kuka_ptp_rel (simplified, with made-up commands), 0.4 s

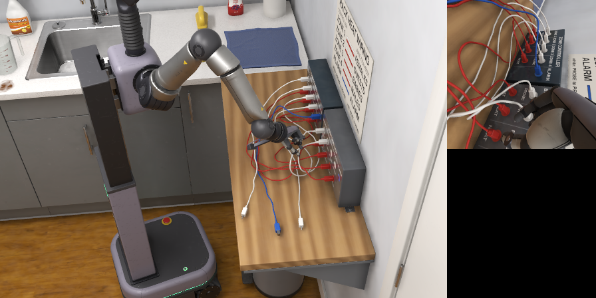R joints 151 21 -44 111 -90 46 -2, 449 -422 124, 43 -37 -82, 66 75 1, 10, tips 14 23 104, 13 56 106, 5 36 58, -8 34 54. Torso joints 846. Base. Camera -174 -1566 1328, 23 70 -68, 93 -35 -5

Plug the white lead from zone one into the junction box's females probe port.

PTP_REL {A1 -0.52, A2 -5.79, A3 -4.61, A4 13.11, A5 27.13, A6 -1.46, A7 -9.74}
GRIP(10.7)
SET_middle({middle_x 0.7, middle_y -0.2, middle_z 2.4})
